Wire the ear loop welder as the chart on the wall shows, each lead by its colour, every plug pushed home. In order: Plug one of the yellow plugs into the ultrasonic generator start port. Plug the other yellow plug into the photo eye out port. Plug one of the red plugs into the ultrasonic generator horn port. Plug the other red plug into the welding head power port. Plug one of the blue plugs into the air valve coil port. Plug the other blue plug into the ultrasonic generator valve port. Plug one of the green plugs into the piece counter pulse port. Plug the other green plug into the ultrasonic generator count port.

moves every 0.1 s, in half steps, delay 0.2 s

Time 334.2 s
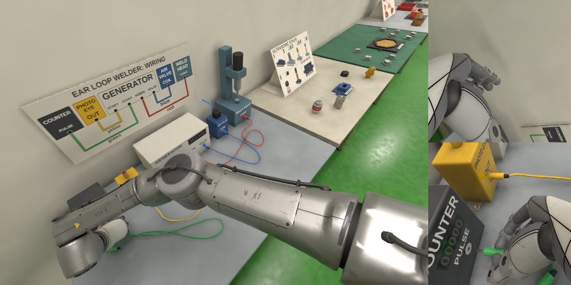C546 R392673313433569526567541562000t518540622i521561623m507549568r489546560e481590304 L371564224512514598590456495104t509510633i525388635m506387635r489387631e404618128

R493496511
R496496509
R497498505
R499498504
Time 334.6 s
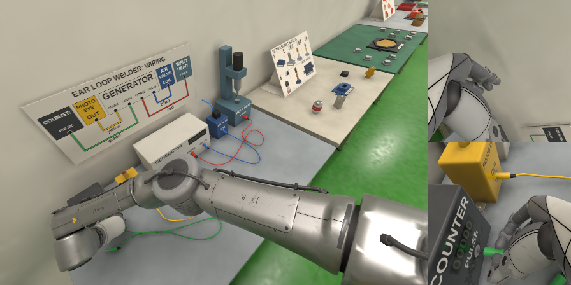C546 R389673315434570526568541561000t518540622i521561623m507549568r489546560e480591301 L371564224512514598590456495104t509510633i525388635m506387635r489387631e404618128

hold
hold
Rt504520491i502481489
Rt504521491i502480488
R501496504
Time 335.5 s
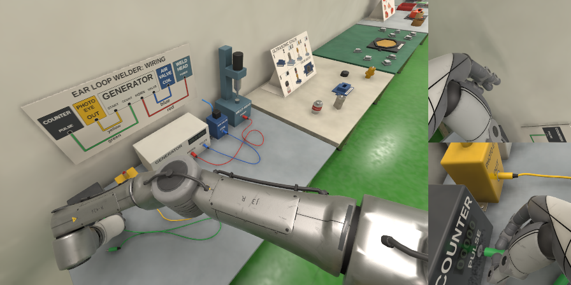C546 R388673316434570527568541561000t518540622i520561623m507549568r489546560e479591300 L371564224512514598590456495104t509510633i525388635m506387635r489387631e404618128

R492496514
R492498516
R492498514t502521490
R496498509t502521490
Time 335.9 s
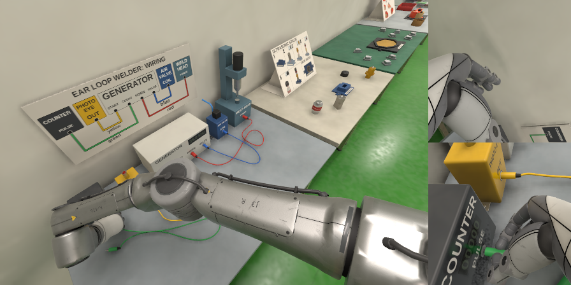C546 R387673317434570526568541561000t518540622i520561623m507549568r489546560e478591298 L371564223512514598590456495104t509510633i525388635m506387635r489387631e404618129

Rt502521490
Rt502521490
Rt502521490
Rt501516494i502484492
R500496506t501506498i501494497
R501496502t500499500i499500500
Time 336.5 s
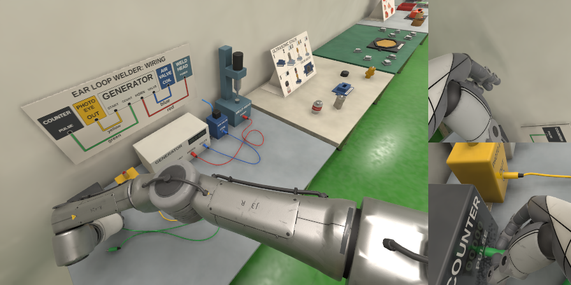C546 R387673317434570526568541561000t518540622i520561623m507549568r489546560e478592298 L371564223512514598590456495104t509510633i525388635m506387635r489387631e404618129

Ri497501500
R504498499t500499500
R505496497t500499500i499501500
R507492496t500497500i499504500
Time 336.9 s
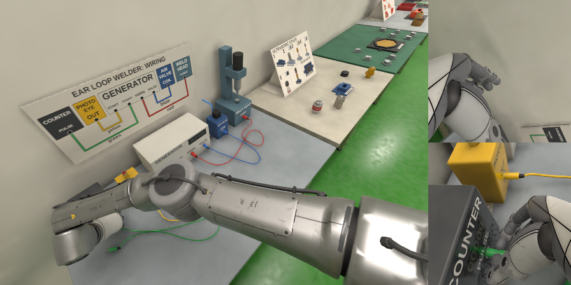C546 R387673318434570527568541561001t518539622i520562623m507549568r489546560e478591298 L370564224512514598590456495104t509510633i525388635m506387635r489387631e404618129

R510488492t499494500i498507500m500499504r500499503
R513482489t499495500m500499506r500498506
R519472484i499503500m500500506r500497507
R524464477m500500507r500499506
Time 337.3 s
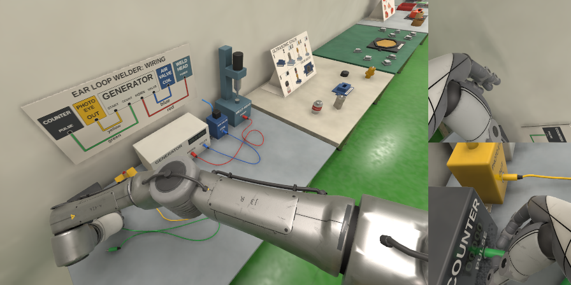C546 R387672317434570527568541561006t517535622i519566623m507548569r489546561e479590300 L371564224512514598590456495104t509510633i525388635m506387635r489387631e404618128

R529460475500496500500m500500506r500500505
R532462473500492500500m500499504r500500503
R531470477502484501500m500500502
R530478481504478501500m500500501r500500501
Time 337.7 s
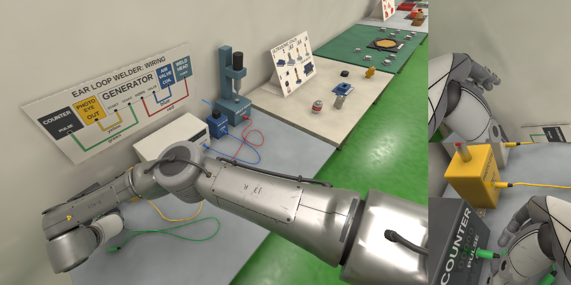C546 R392665312433570526567541562010t517533622i518569623m507547578r489544569e481585306 L371564224512514598590456495104t509510633i525388635m506387635r489387631e404618128

R529488485506472500500
R526494488506468500500
R526498488506466502500
R527498491506466502500
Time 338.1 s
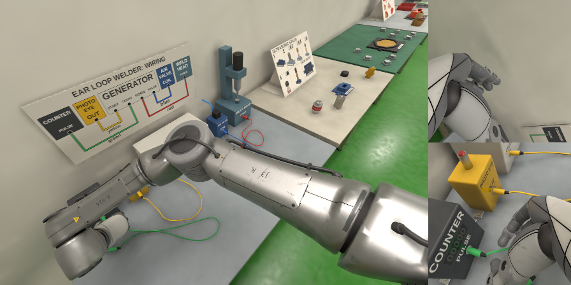C546 R398660308429569517556539573010t517532622i518569623m507547580r489544571e486579314 L371564224512514598590456495104t509510633i525388635m506387635r489387631e404618128

R527500491508468502500
R526504488510468503500
R526510486514470502500
R524512488516472500500
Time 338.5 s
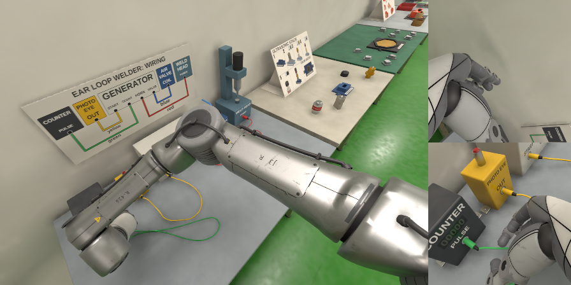C546 R403660305426567502535535587010t517532622i518569623m507547580r489544571e492575321 L371564224512514598590456495104t509510633i525388635m506387635r489387631e404618128

R524516488520472501500
R523518490522472504500
R524518488522474504500
R524518488520476503500
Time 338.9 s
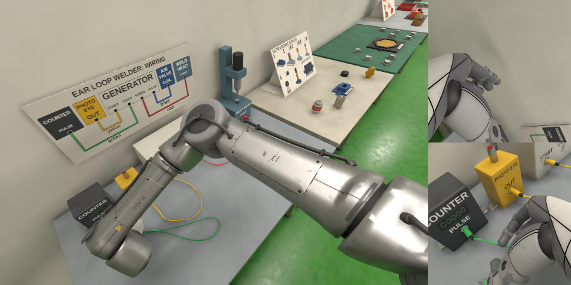C546 R408663302426567494513523596010t517532622i518569623m507547580r489544571e494574323 L371564224512514598590456495104t509510633i525388635m506387635r489387631e404618128

R521516489518478503500
R518514492516480502500
R514510493512486503500e493500494
R509506496508492502500e493500494
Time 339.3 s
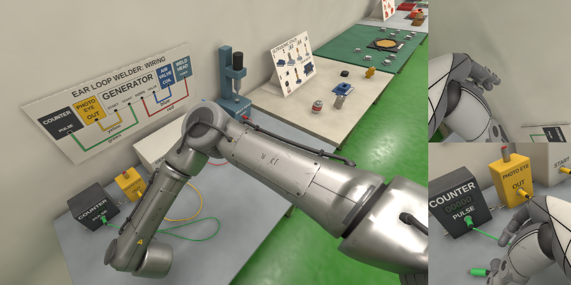C546 R413667299426566490494508599010t517532622i518569623m507547580r489544571e494575323 L371564224512514598590456495104t509510633i525388635m506387635r489387631e404618128

R505500497504496501500
hold
hold
hold
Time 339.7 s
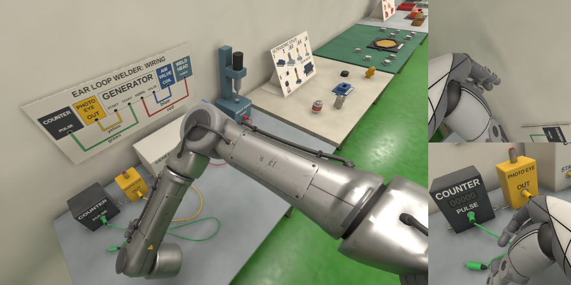C546 R414669298426566488486502599010t517532622i518569623m507547580r489544571e494575323 L371564224512514598590456495104t509510633i525388635m506387635r489387631e404618128

R490500499499500496500
R474502497500500492500
R458510495499500487500
R450518493500500485500
R458528495501500490500
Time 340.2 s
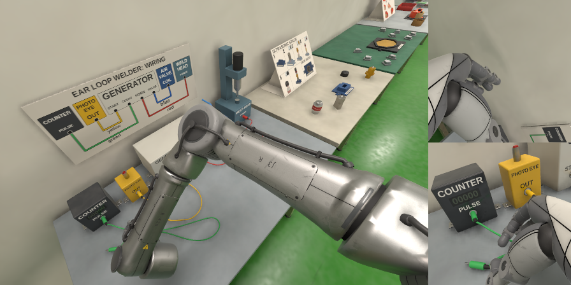C546 R411670298428568488486502599010t517532622i518569623m507547580r489544571e492575321 L371564224512514598590456495104t509510633i525388635m506387635r489387631e404618128

R472536497
R486536496
R496530499500500500500t500501500i500499500
R500518500t500500501
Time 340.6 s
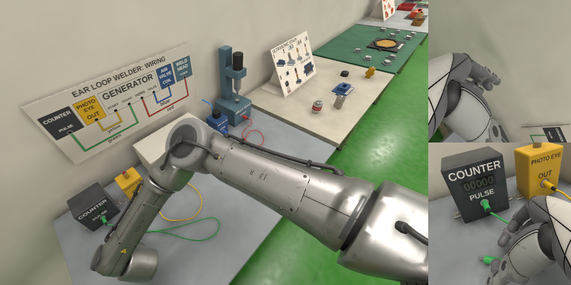C546 R402677297433574488486503599010t517532622i518569623m507547580r489544571e487579315 L370564224512514598590456495104t509510633i525388635m506387635r489387631e404618128

R500510500t500504499i500496498m500500499r500500499
Rt500501500i500499500m500500501r501500500
Rt500501500m500500501r501500500
R502506499t500506499i501495499m500500499r500500499
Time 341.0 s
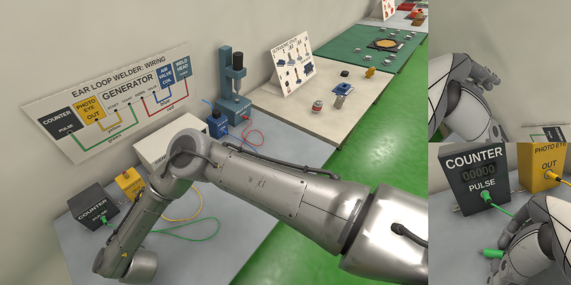C546 R401681297434574489487503599008t517533622i518568623m507547580r489544571e486583313 L371564224512514598590456495104t509510633i525388635m506387635r489387631e404618128

Rt500501500i500499500m499500500r499500500
Rt500503501i500497501r500500501
Rt500503501i500497501m500500501
Ri500496500
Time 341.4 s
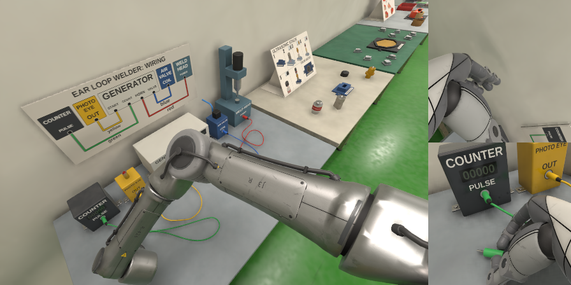C546 R401681297434574489486503599003t518537622i519565623m507547579r489543571e486583313 L371564224512514598590456495104t509510633i525388635m506387635r489387631e404618129

Rt501505500i501495500
Rt500504498i500496498
Rt501510496i502490495m500500497r500501497
Rt502516494i503485492r500500497
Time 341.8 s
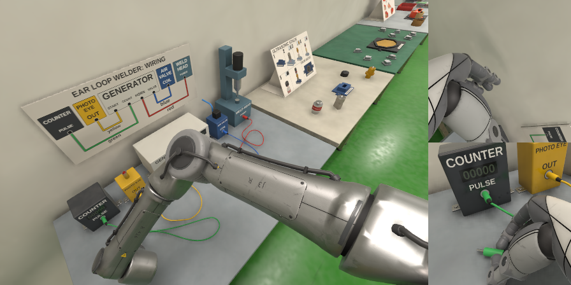C546 R401681297434574489486503599000t518540623i519563624m507547580r489543571e486583312 L371564224512514598590456495104t509510633i525388635m506387635r489387631e404618129

Rt502516494i503485492m500500496r500500497
Rt502516494m500500497r500500497
Rt502516493m500500497
Rt502516493m500500497r500500497
